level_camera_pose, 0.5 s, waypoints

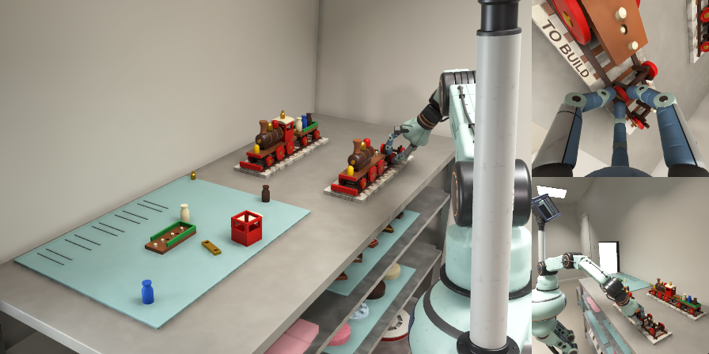R 418 631 1688, -43 83 36, 10 -35 93, 17, tips 0 -16 146, 16 9 146, -14 7 146. Base. Camera 683, 0 39 92, 100 -1 0
R604658672457583536510465593017t500500500i500500500m500500500 B500500500

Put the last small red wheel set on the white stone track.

R604658672457583536510465593031t500492501i504502500m494505501
